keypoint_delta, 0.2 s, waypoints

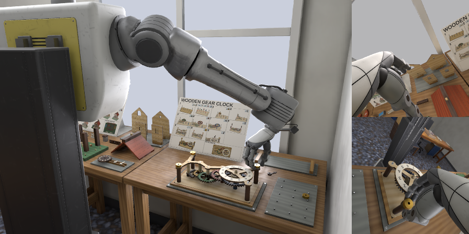R 322 511 1005, 0 100 1, -96 1 -27, 29, tips 15 28 134, 26 73 135, 7 73 135, -11 44 71. L -284 237 1386, 0 100 0, -33 0 -94, 104, tips 9 10 133, 25 -112 135, 6 -113 135, -11 -113 131. Base. Camera 607, -1 29 96, 100 2 0

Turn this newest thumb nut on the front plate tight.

R500498503495501517506501476t500500500i500500500m500500500r500500500 L499500500501500499501500499 B500500500
